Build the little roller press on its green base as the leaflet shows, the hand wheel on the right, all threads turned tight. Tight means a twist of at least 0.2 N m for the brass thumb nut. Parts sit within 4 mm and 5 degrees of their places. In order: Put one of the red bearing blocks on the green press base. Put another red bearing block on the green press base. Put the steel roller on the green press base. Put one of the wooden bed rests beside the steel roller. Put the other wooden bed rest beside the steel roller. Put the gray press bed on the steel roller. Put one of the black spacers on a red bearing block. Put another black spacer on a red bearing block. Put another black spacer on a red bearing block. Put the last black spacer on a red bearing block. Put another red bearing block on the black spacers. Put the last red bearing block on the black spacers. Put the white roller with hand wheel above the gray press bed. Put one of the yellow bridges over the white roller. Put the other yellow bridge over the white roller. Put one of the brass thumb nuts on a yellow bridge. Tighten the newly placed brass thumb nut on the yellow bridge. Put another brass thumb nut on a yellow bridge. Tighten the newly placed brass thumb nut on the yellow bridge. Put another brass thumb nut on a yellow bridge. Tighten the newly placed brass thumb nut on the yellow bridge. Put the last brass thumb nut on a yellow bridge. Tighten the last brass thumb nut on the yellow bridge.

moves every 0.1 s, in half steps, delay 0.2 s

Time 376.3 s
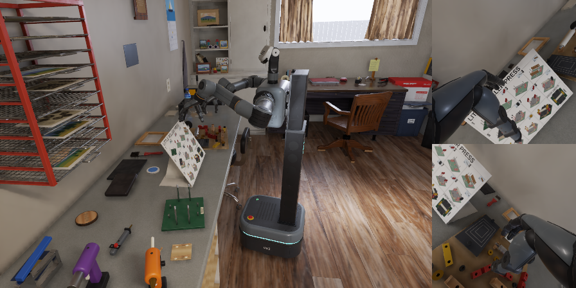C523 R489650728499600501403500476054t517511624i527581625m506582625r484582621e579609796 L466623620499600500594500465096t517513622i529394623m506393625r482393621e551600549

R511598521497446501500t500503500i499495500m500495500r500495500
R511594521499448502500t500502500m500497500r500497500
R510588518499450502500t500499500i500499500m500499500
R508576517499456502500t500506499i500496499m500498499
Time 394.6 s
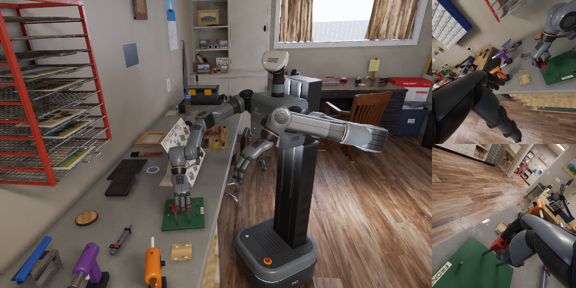C523 R464676491499600499514499401014t517531623i525561624m506561624r486560621e484620600 L530623465500600499590500543096t517513622i529394623m506393625r482393621e641599477

hold
R500502500
hold
hold
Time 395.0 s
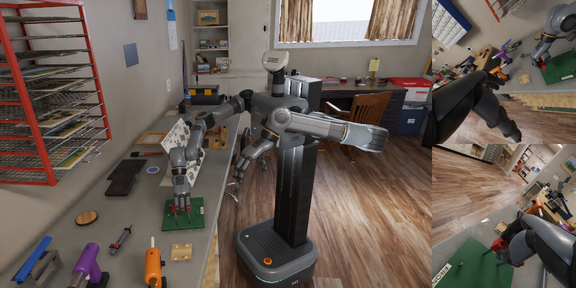C523 R464677491500600499511499401014t517531623i525561624m506561624r486560621e484620600 L530623465500600499590500543096t517513622i529394623m506393625r482393621e641599477

R499504502
R499522502
R500542500
R500552500
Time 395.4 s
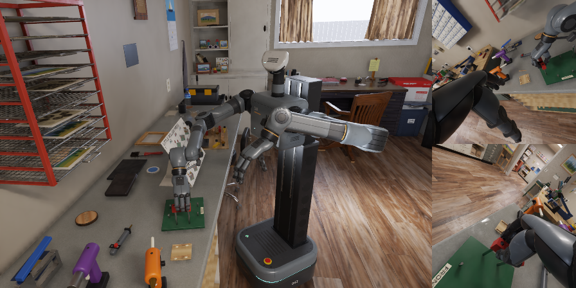C523 R464678491500600499511499401014t517531623i525561624m506561624r486560621e485621600 L531623465500600499590500543096t517513622i529394623m506393625r482393621e641599477

R500552500
R500546500499500502500
R500538500
R500530500
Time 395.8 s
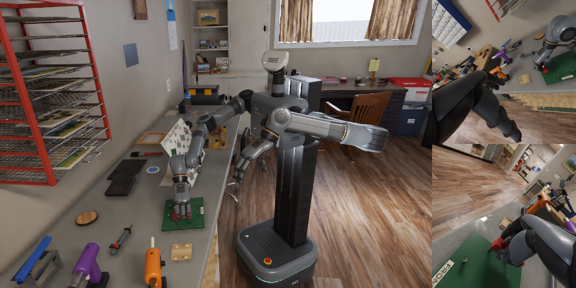C523 R464690491499600499511499401014t517531623i525561624m506560624r486560621e488626598 L530623465500600499590500543096t517513622i529394623m506393625r482393621e641599477

R500524500
hold
R499502502
hold
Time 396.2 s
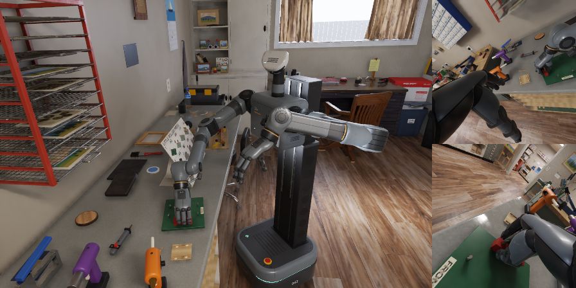C523 R464695491499600499511499401014t517531623i525561624m506560624r486560621e489629597 L530623465500600499590500543096t517513622i529394623m506393625r482393621e641599477

hold
hold
R500500500e504508498
R500498500e511524497
Re515530498
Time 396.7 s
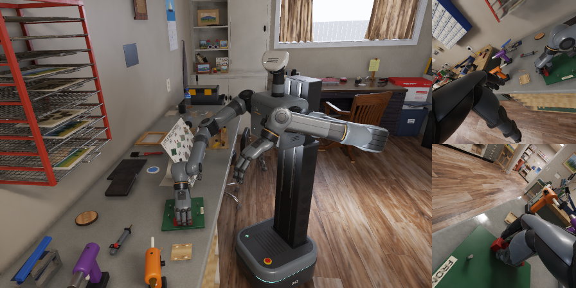C523 R464695491499600499511499401014t517531623i525561624m506560624r486560621e490629597 L530623465500600499590500543096t517513622i529394623m506393625r482393621e641599477

Rt502527490i499486495m500488494r500497499e518530497
Rt501513497i500494498m500494498r500499500 L502506497500498500500
R500500500500502500500t500499500i500501500m500501500r500501500 L504516490
L505522484500496500500
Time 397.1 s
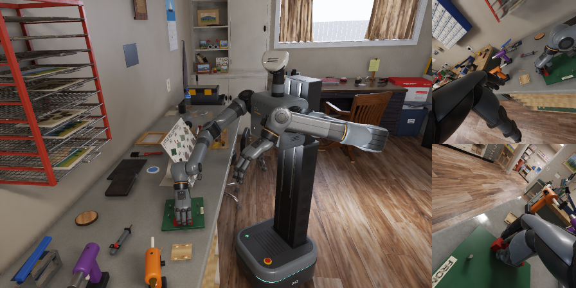C523 R464696491499600499511499401014t517530624i525561624m506561624r486560621e493635596 L531623464500600499590500544096t517513622i529394623m506393625r482393621e641600477

R500500500500500500500t500499500i500502500m500502500r500502500 L504524482500494500500
R500500500500498500500t500499500i500502500m500502500r500502500 L504526479500494500500
Rt500497500i500504500m500504500r500504500 L505530477500494500500
Rt500493499i501507500m500507500r499509500 L506534478500494500500
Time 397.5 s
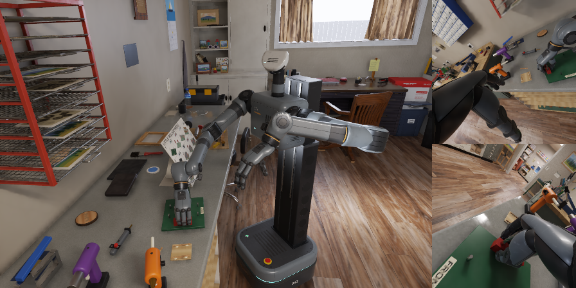C523 R464696491499600499511499401019t517528624i525564624m506563624r486563621e493635596 L531628460500600500588500547096t517513622i529394623m506393625r482393621e642601478

R500498500t500495499 L507536476500494500500
R500476500t500497500m500504500 L507536474499492502500
R500446500m500502500 L507536474499492502500
R500418500 L508536475500492500500
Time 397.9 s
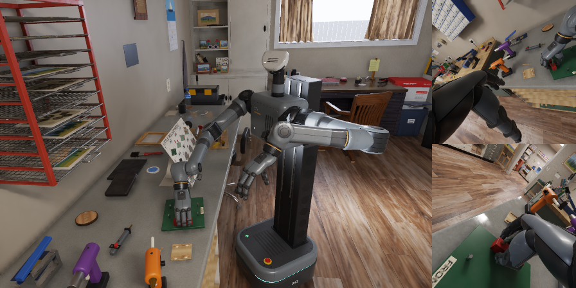C523 R464695491499600499511499401031t517522623i526570624m506569624r485571621e492634597 L532635456500600500586500551096t517513622i529394623m506393625r482393621e643602479

R502398501 L509536477498492499500
R499386509 L509538477500492500500e502492504
R495382520 L509538477500494500500e505496503
R492406551500500500500 L509538477500494500500e502512501
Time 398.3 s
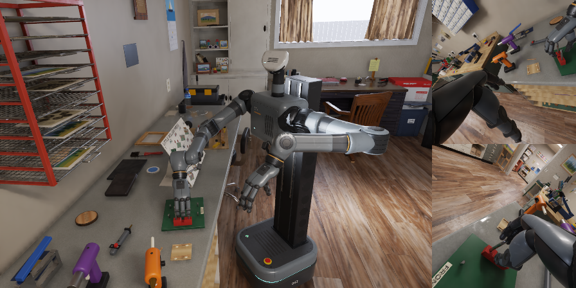C523 R464675491499600499511499401032t517522624i526571624m506571624r485571621e487628600 L534643450500600500583500556096t517513622i529394623m506393625r482393621e644602480

R490440590 L510538480500492500500e504520500
R490474616500500500500 L510538483500492500500e503518502
R493496627499500502500 L509538485497492501500
R497508627501500503500 L512540484498492499500
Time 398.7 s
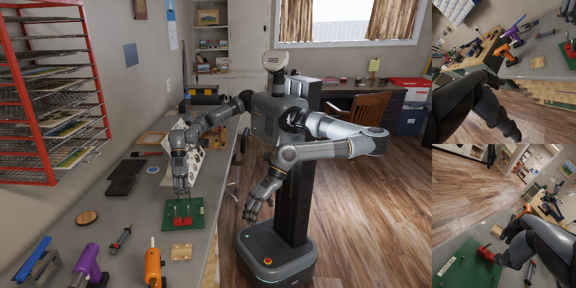C523 R462658505498600498511498401032t517522624i526571624m506571624r485572621e480628618 L536652445500600500580500560096t517513622i529394623m506393625r482393621e645605480

R500512627 L513540482500494500500
R503514626502498501500 L514542485500494500500
R504516627499498502500 L515542488500492500500
R506516628499500502500 L516540489500492500500
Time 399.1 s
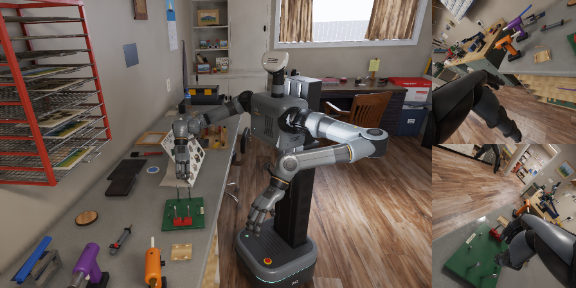C523 R462659533495600497510498401032t517522624i526571624m506571624r485572621e481633645 L538661441500600500576500565096t517513622i529394623m506393625r482393621e645606480

R509514627501500503500 L515540491499492502500
R509512627501500503500 L516542493499492502500
R510512626501500503500 L518542494500494500500
R509512627499500502500 L519542495500494500500e506508506
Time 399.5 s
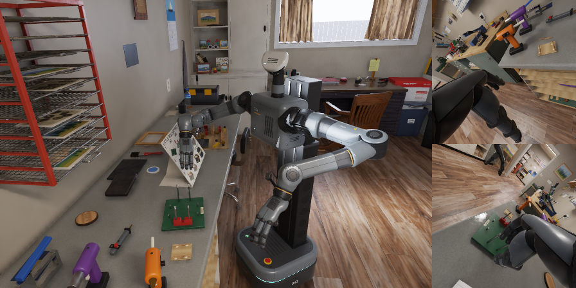C523 R464661564491599496511497401032t517522624i526571624m506571624r485572621e491631673 L542672438500600500572500570096t517513622i529394623m506393625r482393621e646608481

R511512628499500502500 L518542497500492500500e506510506
R511510619 L517538499500492500500e504512505
R511508605502500501500 L516534500500494500500
R510506595e579474551 L515532502500494500500
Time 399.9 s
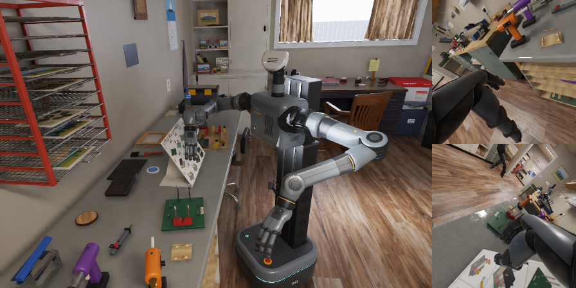C523 R466663588488599495511496401032t517522624i526571624m506571624r485572621e509616696 L546680438500600500568500573096t517513622i529394623m506393625r482393621e647611482

R512508603500500500500e598534543 L517536503500494500500
R512508622e615558538 L519538507500494500500
R514506630502500501500e615550526 L523538509500492500500
R514504630e607536516 L523538509500492500500
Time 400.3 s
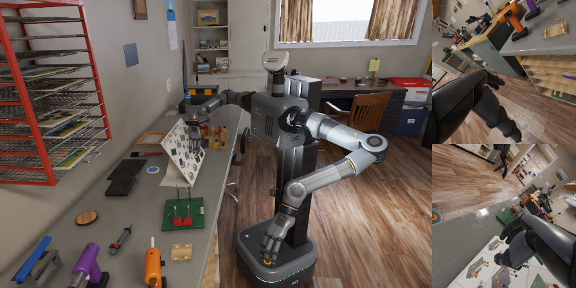C523 R469664610487599494512495401032t517522624i526571624m506571624r485572621e530619706 L549687438500600500565500576096t517513622i529394623m506393625r482393621e649615484

R515504629503502499500 L522540511500494500500
R516504627 L520540513500494500500
R517502625502512497500 L521536515500492500500
R517502623499526495500 L523534516500492500500
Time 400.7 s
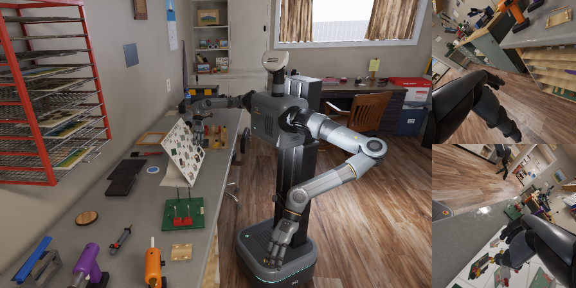C523 R474665641486599494511496401032t517522624i526571624m506571624r485572621e553627707 L555697440500600500560500580096t517513622i529394623m506393625r482393621e651621488

R517502618496540495500e584522481 L525536517500492500500
R519500615496552495500e581540467 L524536519500492500500
R520500613496558495500e569554456 L524534519500494500500
R518500612495558492500e558544458 L522534521500494500500
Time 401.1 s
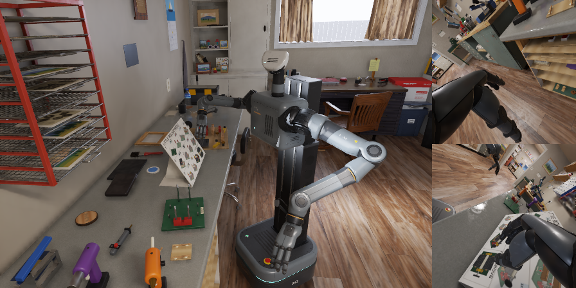C523 R477664664487599494489493401032t517522624i526571624m506571624r485572621e571633702 L559704444500600500556500583096t517513622i529394623m506393625r482393621e654627494

R518500612495558492500e543540461 L523532524500492500500
R520500613497558493500e537528466 L523532524500492500500
R521500611496558495500 L523530524500494500500
R521500611496558495500e522514479 L524530526500494500500
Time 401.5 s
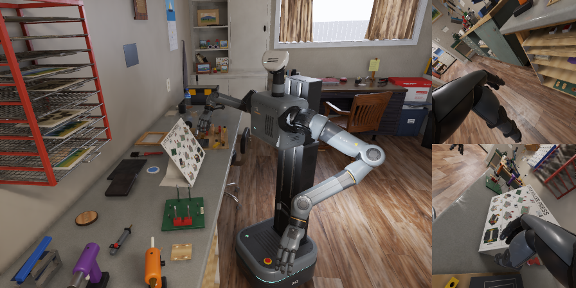C523 R482664688489599496448491415032t517522624i526571624m506571624r485572621e581642694 L565711448500600500551500586096t517513622i529394623m506393625r482393621e657632501

R522500610497556493500e510522480 L523530528500492500500
R522500610499556495500e508512486 L523528528500492500500
R524500611499558495500 L523528528500492500500
R525500609499558495500 L523528528500492500500e507510530
